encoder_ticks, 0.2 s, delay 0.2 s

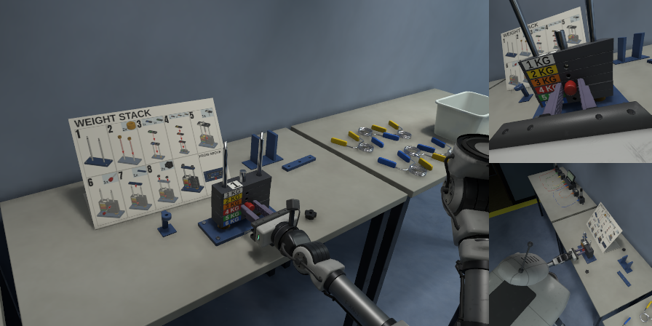R joints -106 62 110 131 139 6 -15, 715 61 78, 89 -45 -1, -45 -89 0, 29. Torso joints 620. Base. Camera 396 773 652, 38 -78 -49, -89 -45 4
841,2750,3298,3539,3634,2112,1873,29,620,0,0,2048

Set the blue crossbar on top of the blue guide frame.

838,2760,3300,3542,3629,2108,1871,42,620,0,0,2048
